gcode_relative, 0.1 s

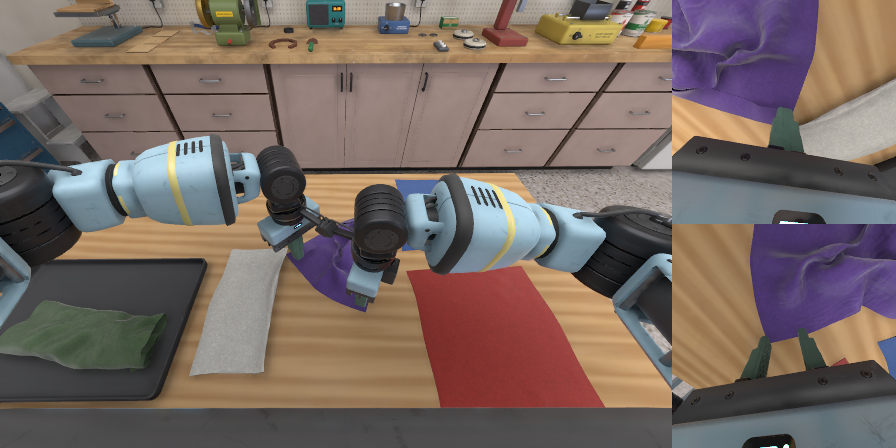R 406 -56 893, 2 1 -100, 94 -35 1, 39. L 495 83 892, -2 -2 -100, -69 73 0, 0. Base. Head 0 49. Camera 169 0 1356, 66 0 -75, 0 -100 0

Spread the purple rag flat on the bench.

T1 G91 G1 X-0.7 Y0.4 Z-3.9
T2 G91 G1 X0.0 Y0.1 Z-4.0
